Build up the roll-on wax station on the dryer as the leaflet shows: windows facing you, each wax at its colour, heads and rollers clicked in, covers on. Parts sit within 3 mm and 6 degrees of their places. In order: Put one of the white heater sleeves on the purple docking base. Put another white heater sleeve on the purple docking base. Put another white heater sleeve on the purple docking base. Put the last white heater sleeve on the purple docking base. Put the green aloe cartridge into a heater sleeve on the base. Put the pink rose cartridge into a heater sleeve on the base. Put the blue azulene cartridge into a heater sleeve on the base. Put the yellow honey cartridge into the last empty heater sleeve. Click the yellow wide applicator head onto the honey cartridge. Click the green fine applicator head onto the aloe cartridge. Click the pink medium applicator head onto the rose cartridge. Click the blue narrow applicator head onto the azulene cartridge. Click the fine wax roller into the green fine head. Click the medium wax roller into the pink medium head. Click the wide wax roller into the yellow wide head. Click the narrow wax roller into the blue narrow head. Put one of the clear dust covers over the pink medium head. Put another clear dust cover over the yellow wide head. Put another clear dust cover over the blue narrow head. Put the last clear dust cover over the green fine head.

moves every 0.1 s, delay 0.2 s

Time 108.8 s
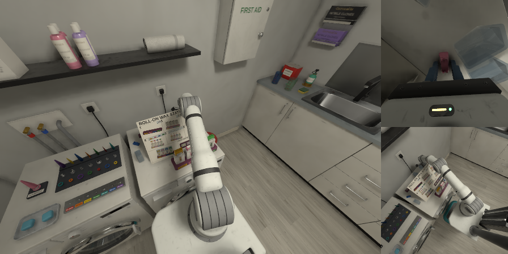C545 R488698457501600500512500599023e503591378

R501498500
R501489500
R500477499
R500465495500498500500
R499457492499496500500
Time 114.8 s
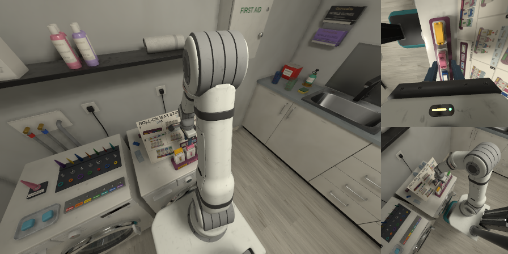C545 R497651372501600501455500589039e513521315

R444503491501509499500
R444506491501510499500
R444507492501510500500
R444508493501510500500
R444510494500510500500
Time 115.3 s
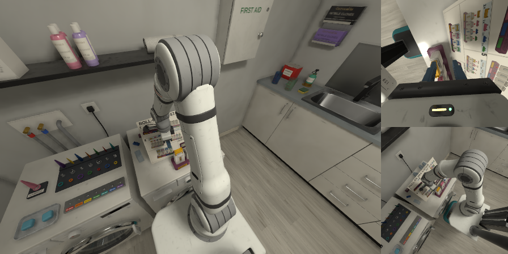C545 R468652368505600502471500596040e501523315

R444511495500510500500
R444512497501510499500
R445514498502510499500
R446516502502511500500
R449517508501511500500
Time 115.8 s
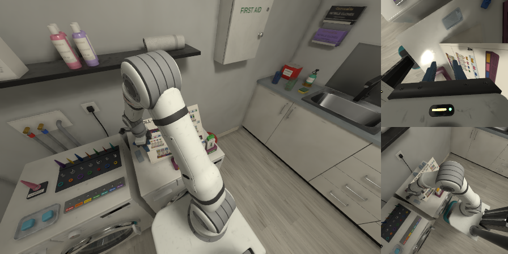C545 R438657365508600503490498599040e483530319

R452520515501512499500
R455523522501512499500
R459525528501512500500
R463526532501511500500
R468527537501510501500
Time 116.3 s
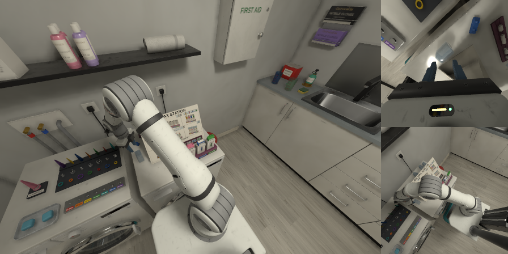C545 R412668372511599503511496599040e464546327

R472528541501509502500
R481527542500506504500
R490524541499503506500
R498519536499501507500
R502513529499500507500
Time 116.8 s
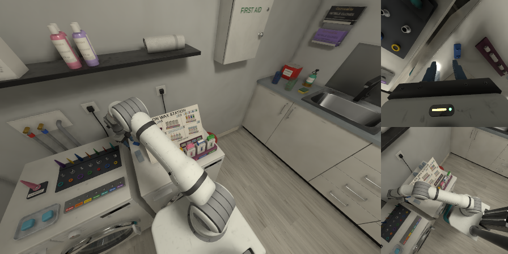C545 R396684394507600501527497596040e452574343

R503508519499499505500
R502503508
hold
hold
hold
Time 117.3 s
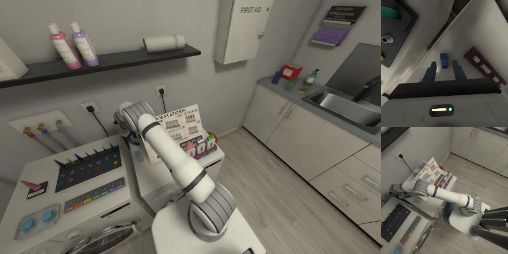C545 R397688403500600499527501596040e454580348

R501510499
R501520498501500500500
R500524499
R500520500
R501512500
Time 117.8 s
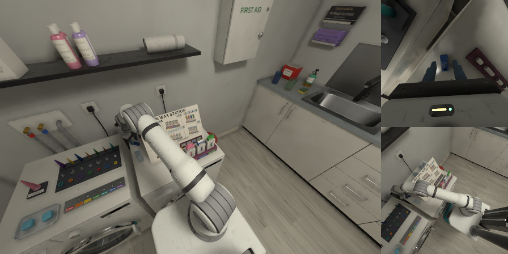C545 R397694403500600500527500596040e453583349

R501505500
hold
hold
R500500499500500500460
hold
hold
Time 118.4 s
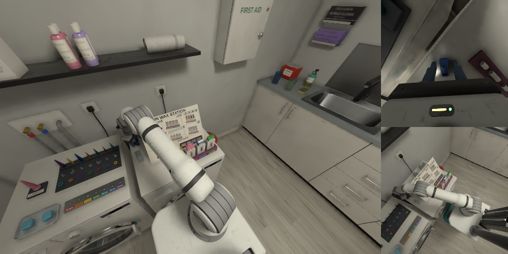C545 R397698403500600500527500596040e452586349

R500499500
hold
hold
R500498500
R500489500
